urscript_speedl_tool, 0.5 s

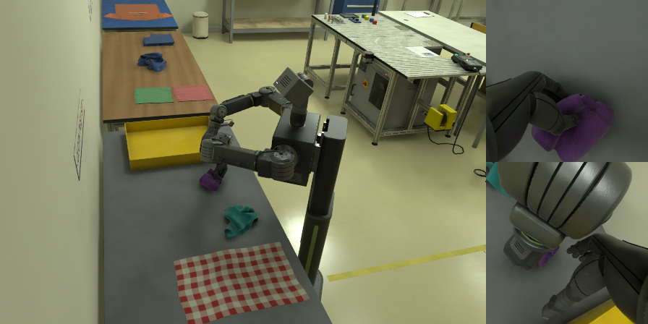R -89 1103 1711, 1 100 0, -40 0 -92, 81, tips 12 -10 103, 18 88 105, 3 90 105, -11 90 102, -24 88 86. L -59 1203 1615, -47 66 -58, -42 -75 -52, 13, tips 13 -28 104, 18 -53 105, 4 -54 105, -10 -54 102, -23 -55 92. Base. Camera 1236, 4 56 83, 100 -6 0

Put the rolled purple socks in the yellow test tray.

speedl(in_tool([0.000, 0.000, 0.000, 0.00, 0.00, 0.00]), a=5) # right
rq_move(0) # right
set_thumb([0.000, 0.000, 0.000]) # right
set_index([0.000, 0.000, 0.000]) # right
set_middle([0.000, 0.000, 0.000]) # right
set_ring([0.000, 0.000, 0.000]) # right
set_little([0.000, 0.000, 0.000]) # right
speedl(in_tool([-0.003, 0.129, -0.037, 0.79, 0.12, -0.21]), a=5) # left
rq_move(129) # left
set_thumb([0.000, 0.022, 0.000]) # left
set_index([-0.001, -0.021, 0.000]) # left
set_middle([0.000, -0.021, 0.000]) # left
set_ring([0.000, -0.021, 0.000]) # left
set_little([0.000, -0.022, 0.000]) # left
set_base([0.000, 0.000, 0.000])
